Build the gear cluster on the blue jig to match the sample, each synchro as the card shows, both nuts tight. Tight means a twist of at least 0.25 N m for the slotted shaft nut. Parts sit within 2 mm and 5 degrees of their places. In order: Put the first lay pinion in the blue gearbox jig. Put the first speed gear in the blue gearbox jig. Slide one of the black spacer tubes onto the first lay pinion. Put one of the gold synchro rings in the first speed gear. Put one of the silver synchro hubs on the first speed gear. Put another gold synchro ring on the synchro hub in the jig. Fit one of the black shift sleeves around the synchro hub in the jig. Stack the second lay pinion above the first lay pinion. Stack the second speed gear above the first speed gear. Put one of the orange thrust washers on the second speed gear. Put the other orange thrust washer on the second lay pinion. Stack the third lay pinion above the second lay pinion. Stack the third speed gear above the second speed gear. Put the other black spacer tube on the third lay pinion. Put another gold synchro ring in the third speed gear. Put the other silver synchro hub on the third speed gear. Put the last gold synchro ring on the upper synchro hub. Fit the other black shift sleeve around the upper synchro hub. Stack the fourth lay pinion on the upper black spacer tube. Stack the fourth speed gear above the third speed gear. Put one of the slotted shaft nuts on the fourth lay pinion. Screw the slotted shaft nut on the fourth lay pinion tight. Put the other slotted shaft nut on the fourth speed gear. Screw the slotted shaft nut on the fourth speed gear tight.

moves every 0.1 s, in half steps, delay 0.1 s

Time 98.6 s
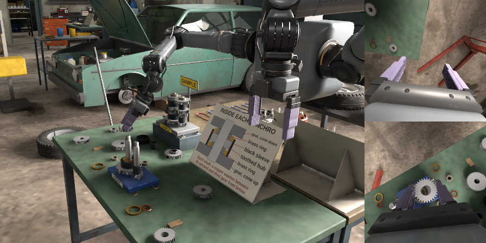C520 R441630586444582486476500597053e492548665 L550574435500600500555500417094e623497452

R542496418500486500500
R538498429500486500500
R529500445500486500500e485492459
R522502460500490500500
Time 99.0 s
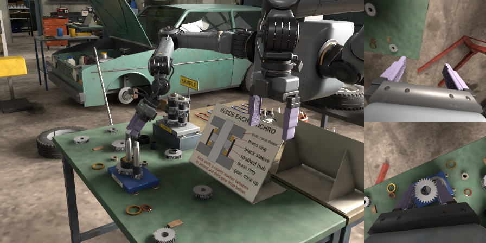C520 R451630568446582481466500594053e485548652 L550574435500600500555500417094e623497452

R509504479
R504506492
R500504500
hold
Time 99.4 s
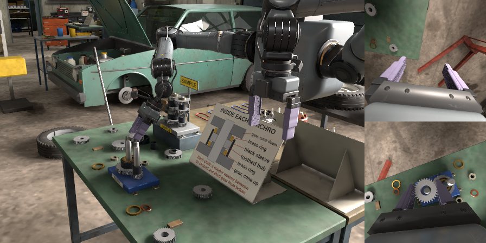C520 R454631563447582478461500592053e483547648 L550574435500600500555500417094e623497452

hold
hold
R498508501498498501500
R498518501
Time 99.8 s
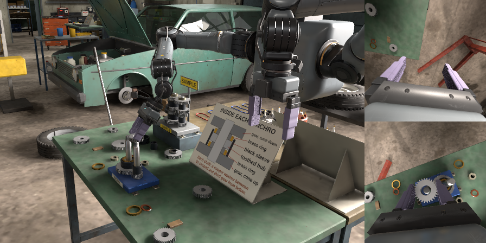C520 R453631563447582478461500592053e484547648 L550574435500600500555500417094e623497452

R501524502
R500524500
R499530498
R500540500
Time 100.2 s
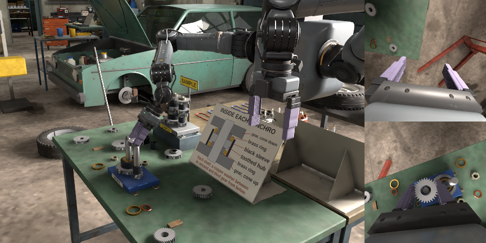C520 R453637563447582477461500592053e484550648 L550574435500600500555500417094e623497452

R500556500
R500570500
R500568500
R500558500e498522488
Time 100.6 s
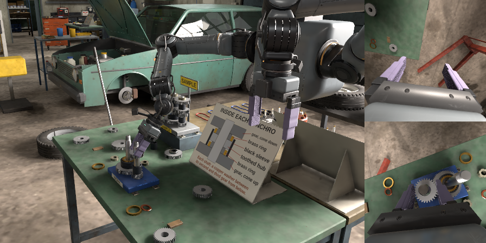C520 R453650563447582477461500592053e483555646 L550574435500600500555500417094e623497452

R500542500e500516487
R500528500e499510492
R500512500
hold
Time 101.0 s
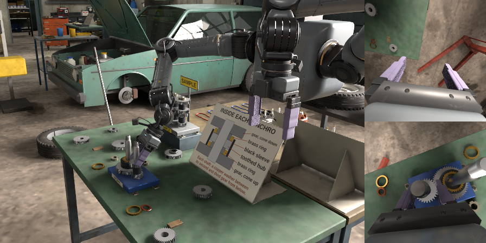C520 R453659563447581477461500592053e483559644 L550574435500600500555500417094e623497452

hold
R498502501499500498511
hold
hold
hold
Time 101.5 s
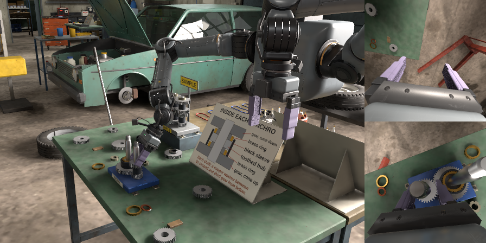C520 R453659563447582477461501592053e483559644 L550574435500600500555500417094e623497452

hold
hold
R510492503
R522478509
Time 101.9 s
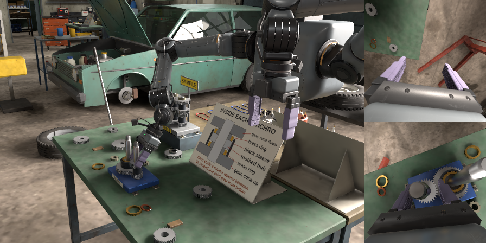C520 R453659563447582477461501592064e483559644 L550574435500600500555500417094e623497452

R536468517502502499530
R549462524501506497500
R548464533500510496500
R534476547502514495500
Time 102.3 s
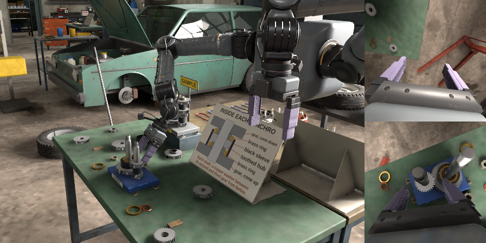C520 R461653566448582478462501593093e484557648 L550574435500600500555500417094e623497452

R514488567504516492500
R492500588504516492500
R477508600504514492500
R467514602502514493500
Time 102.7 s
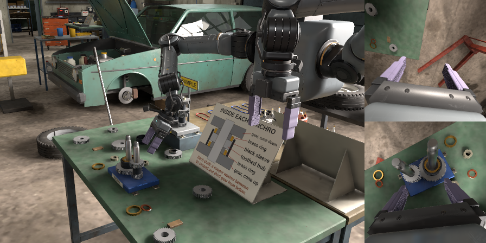C520 R464650580450585485473501596094e488555658 L550574435500600500555500417094e623497452

R461518597502514493500e542488568
R459520596502514493500
R455520593502516493500
R456524595501516491500
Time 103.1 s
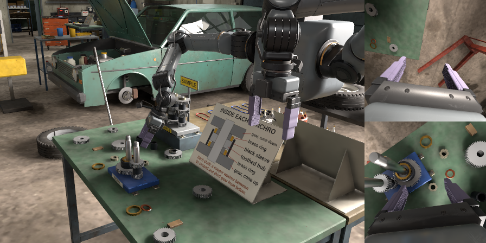C520 R456653602453588492483501599094e498554674 L550574435500600500555500417094e623497452

R454524594500514494500
R454522594500514494500
R455524593502514493500
R455526591502516493500
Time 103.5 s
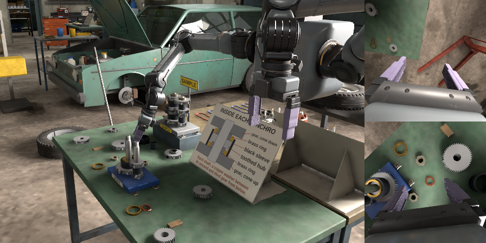C520 R446659623458591497495501600094e504554681 L550574435500600500555500417094e623497452

R457528586500516494500
R461530580499514492500
R470530564500512494500
R480528544500512496500
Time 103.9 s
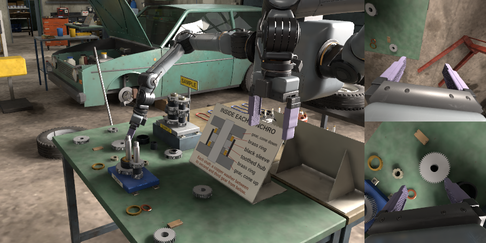C520 R436665642463593502506501600094e505554682 L550574435500600500555500417094e623497452

R490524525
R497516510499504498500
R499508503
hold
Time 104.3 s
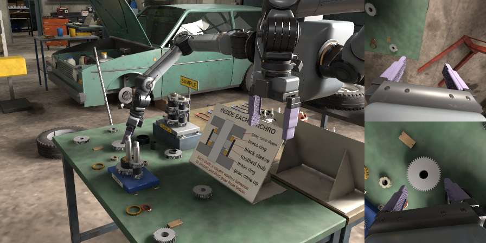C520 R434670649466594504512501599094e503556680 L550574435500600500555500417094e623497452

hold
hold
R501516497
R501532497e482506481
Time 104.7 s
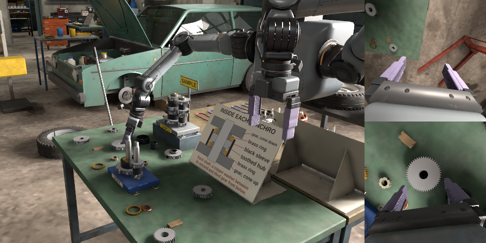C520 R433671649466594504512501599094e503556680 L550574435500600500555500417094e623497452

R501542497502498499500
R495540498
R490530502
R482514502
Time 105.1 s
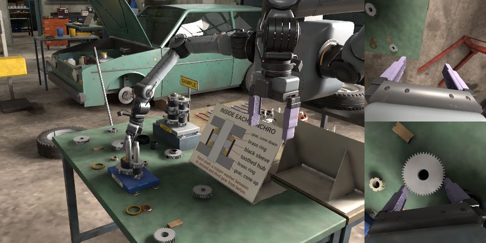C520 R433679648466594504512500599094e499558675 L550574435500600500555500417094e623497452

R476504505
R477502502
R487500500
R494500500
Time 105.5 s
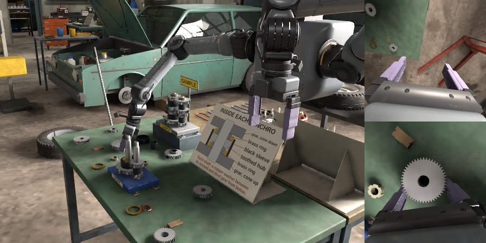C520 R428681649466594504512500599094e497560672 L550574435500600500555500417094e623497452

hold
R497500499501500502490
R497500499501500502490
R497500499500500500490
hold
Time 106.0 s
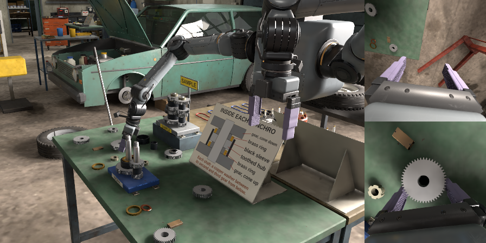C520 R428681649466594504512500599094e497560672 L550574435500600500555500417094e623497452

hold
hold
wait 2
R497482499
R497464499
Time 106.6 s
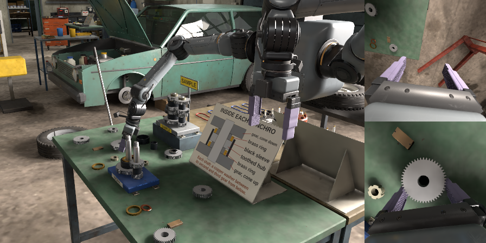C520 R429680649466594504511500599094e497560672 L550574435500600500555500417094e623497452

R495450498499492503500
R497440497499482503500
R503440484501474502500
R505442466501468502500
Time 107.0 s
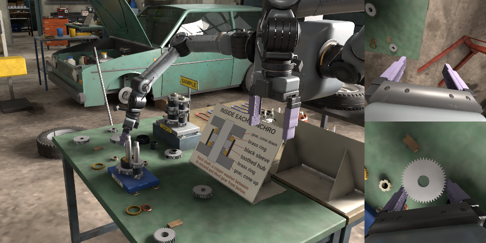C520 R429670648466594501502500600094e500556677 L551574435500600500555500417094e623497452

R509438448501466502500
R512432440499466503500
R513430436498466501500
R516430432500466500500
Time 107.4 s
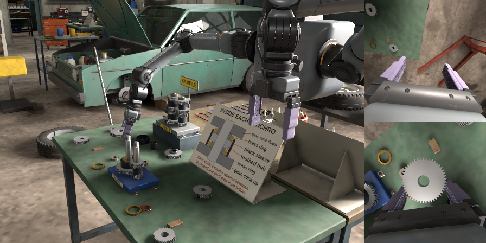C520 R432657637467594492477500597094e504553681 L551574435500600500555500417094e623497452

R517430430501466502500
R516434428499464503500
R517438425498464501500
R518442421498466501500
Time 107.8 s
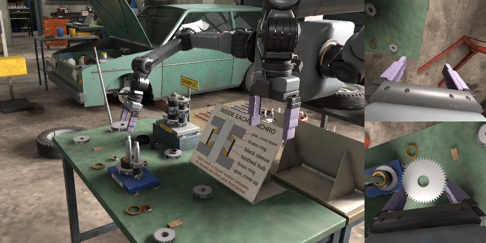C520 R436644622470594484452500588094e505551682 L551574435500600500555500417094e623497452

R520448416498466501500
R523456413498466501500e475484473 Le500502500
R523464411498466501500
R521470413499466503500
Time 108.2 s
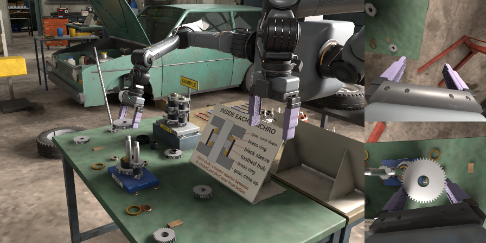C520 R442633601476594476428500570094e499548676 L551574435500600500555500417094e623497452

R524482421498464501500
R521488428498466501500
R514492446498472501500
R510494462498478501500
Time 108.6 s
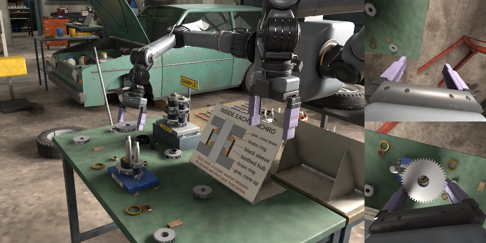C520 R446632587483594471414500552094e494547669 L551574435500600500555500417094e623497452

R504498482
R500500494
R498500501499500503500
hold
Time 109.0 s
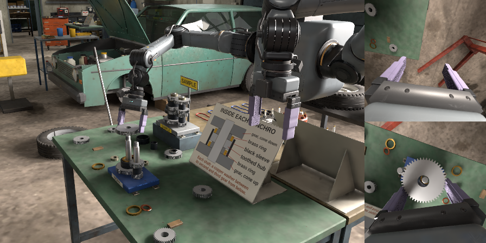C520 R447633583485594470411500545094e492547666 L550574435500600500555500417094e623497452

R498494501
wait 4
R497492499
hold
hold
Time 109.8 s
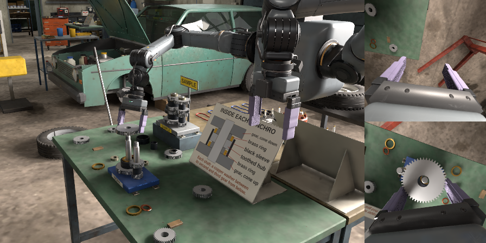C520 R447633583484594470411500545094e492547666 L551574435500600500555500417094e623497452

hold
R498506501
R499516503
R499520503497500499500
R498518501
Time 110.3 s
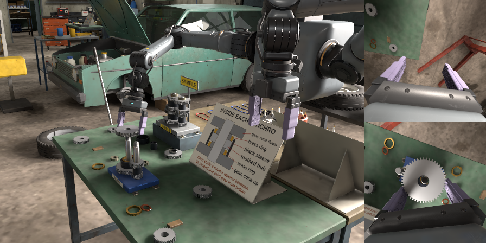C520 R447635583484594470411500545094e492547666 L550574435500600500555500417094e623497452

R498526501
R500538500e495506491 Le500500500
R500554500
R500568500
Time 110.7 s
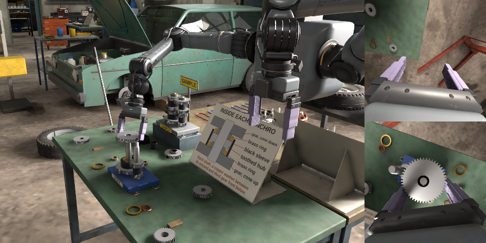C520 R447642583485594469411501545094e491549664 L550574435500600500555500417094e623497452

R500570500
R498560501
R500542500
R500526500
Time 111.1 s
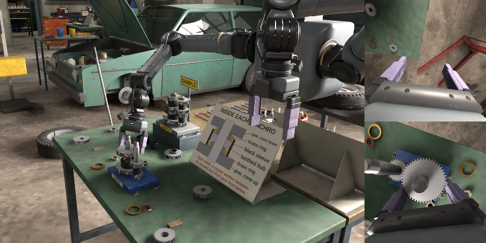C520 R447659583485594469411501545094e489555660 L551574435500600500555500417094e623497452

R500510500
hold
hold
hold
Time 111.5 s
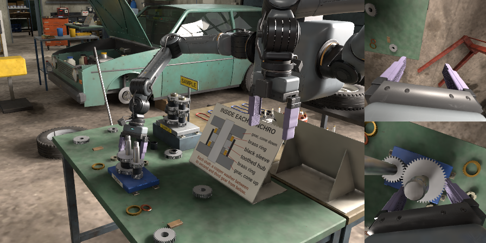C520 R447662583485594469411500545094e489556659 L550574435500600500555500417094e623497452

R498498501
R498504501500500500510
R498504501
R501500502
R505500509
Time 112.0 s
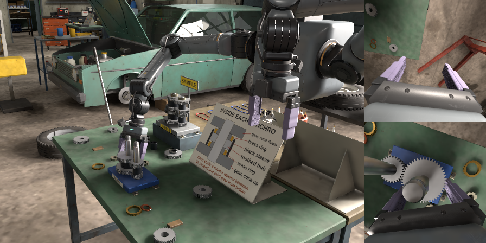C520 R447663583485594469411500545094e488556659 L550574435500600500555500417094e623497452

R509496520
R514490533498508501500
R516484539496518501500
R518476538496526501500
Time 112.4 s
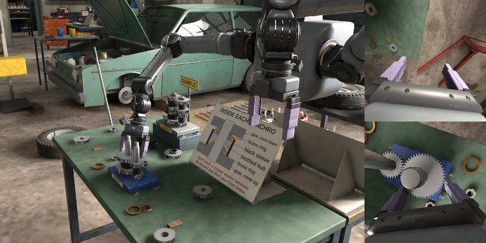C520 R448662587483594469412500547094e491556663 L550574435500600500555500417094e623497452

R519468540497530503462
R515468541497532503500
R509472541495534504500
R501480544495534504500
